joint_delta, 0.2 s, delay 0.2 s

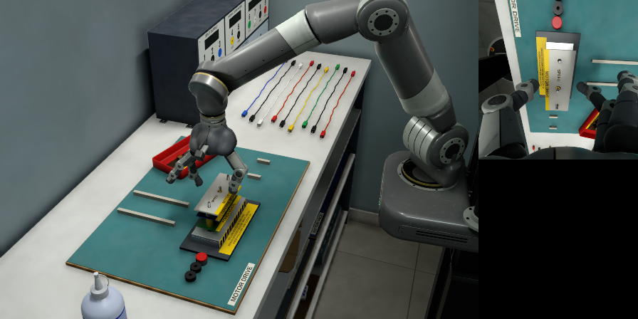R joints -36 25 -26 101 -5 66 -7, 576 144 175, 0 0 -100, 100 -10 0, 72, tips 0 -49 176, 30 112 167, 0 46 178, -30 115 165. Torso joints 860. Base. Camera 207 1214 992, 23 -80 -55, -96 -27 -1

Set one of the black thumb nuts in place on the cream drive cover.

R436540502431499542559475t500510500i500513490m500488500r500510492 T499 B500500500
